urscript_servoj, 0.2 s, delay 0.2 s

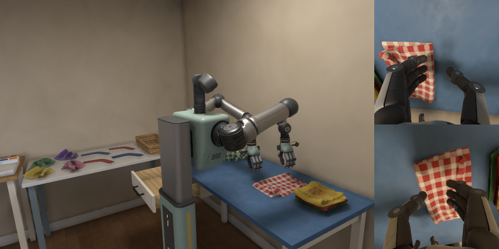R joints 111 11 -127 76 -65 24 -101, 627 -120 960, 3 -6 -100, -26 -96 5, 40, tips 0 -30 145, 23 28 147, 0 28 147, -23 29 147. L joints 109 12 -112 110 -61 10 86, 446 -15 949, 1 -10 -99, 20 98 -10, 39, tips 0 29 145, 23 -28 147, 0 -28 147, -23 -28 146. Torso joints 745. Base. Camera -675 -1060 1559, 51 84 -21, 85 -53 -5
servoj([1.9292, 0.1947, -2.2080, 1.3308, -1.1390, 0.4124, -1.7627]) # right
rq_move(173) # right
set_thumb([0.000, -0.030, 0.145]) # right
set_index([0.023, 0.028, 0.147]) # right
set_middle([0.000, 0.028, 0.147]) # right
set_ring([-0.023, 0.029, 0.147]) # right
servoj([1.8965, 0.2167, -1.9565, 1.9201, -1.0681, 0.1669, 1.5004]) # left
rq_move(176) # left
set_thumb([0.000, 0.029, 0.145]) # left
set_index([0.023, -0.028, 0.147]) # left
set_middle([0.000, -0.028, 0.147]) # left
set_ring([-0.023, -0.028, 0.146]) # left
set_torso([0.745])
set_base([0.000, 0.000, 0.0000])

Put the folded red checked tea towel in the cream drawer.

servoj([1.7609, -0.0493, -2.3140, 0.9359, -1.1583, 0.5276, -1.9898]) # right
set_index([0.023, 0.029, 0.147]) # right
set_middle([0.000, 0.029, 0.147]) # right
servoj([1.8022, 0.0996, -1.9947, 1.8247, -1.0136, 0.0726, 1.5867]) # left
set_index([0.023, -0.027, 0.147]) # left
set_middle([0.000, -0.027, 0.147]) # left
